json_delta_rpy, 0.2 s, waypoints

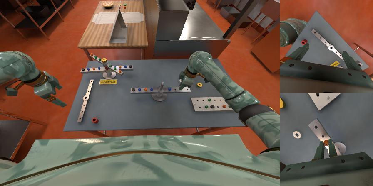R 444 -273 109, 1 3 -100, -94 35 1, 15. L 354 395 187, 0 -2 -100, 87 50 0, 110. Base. Camera 102 -1 617, 51 -1 -86, -3 -100 0

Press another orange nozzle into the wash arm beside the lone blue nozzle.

{"right": {"position": {"x": 3.9, "y": 20.9, "z": -0.4}, "rotation": {"roll": 0.4, "pitch": 0.0, "yaw": 0.0}, "grip": 0.00}, "left": {"position": {"x": -0.1, "y": -0.2, "z": 0.3}}, "base": {"forward": 0.1, "left": 0.1, "turn_left": 0.0}}
